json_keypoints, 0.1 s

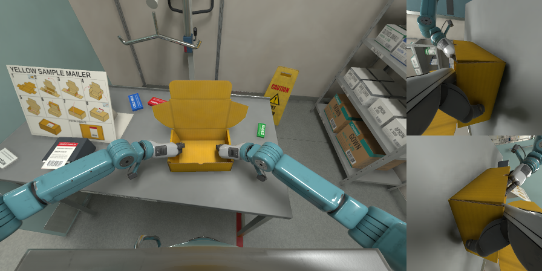R 486 -103 885, 70 -8 -71, 6 100 -5, 6, tips 13 36 123, 21 56 124, 5 57 124. L 481 122 904, 69 -6 -72, 3 100 -5, 16, tips 16 -33 123, 21 -66 125, 4 -63 124. Base. Head 0 52. Camera 113 0 1453, 62 0 -79, 0 -100 0
{"right": {"points": [403.0, -92.9, 970.5, 485.6, -115.6, 885.5, 487.2, -89.8, 884.1], "thumb": [12.8, 36.0, 123.3], "index": [21.4, 56.3, 124.3], "middle": [4.6, 57.5, 123.5]}, "left": {"points": [397.7, 129.1, 990.7, 481.1, 140.3, 903.3, 480.2, 104.2, 905.3], "thumb": [16.1, -33.3, 123.0], "index": [20.9, -65.8, 125.3], "middle": [4.2, -63.2, 124.1]}, "base": [0.0, 0.0, 0.000], "head": [-0.001, 0.909]}

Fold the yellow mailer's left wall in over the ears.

{"right": {"points": [401.3, -93.9, 961.8, 485.2, -114.8, 878.0, 486.5, -94.8, 876.7], "thumb": [15.0, 42.9, 121.5], "index": [21.1, 51.6, 122.6], "middle": [4.6, 55.6, 122.5]}, "left": {"points": [398.8, 129.8, 990.8, 482.0, 134.0, 903.7, 481.5, 112.5, 904.8], "thumb": [17.2, -55.2, 114.1], "index": [20.2, -46.7, 118.5], "middle": [4.5, -55.6, 121.3]}, "base": [0.1, -0.1, 0.000]}
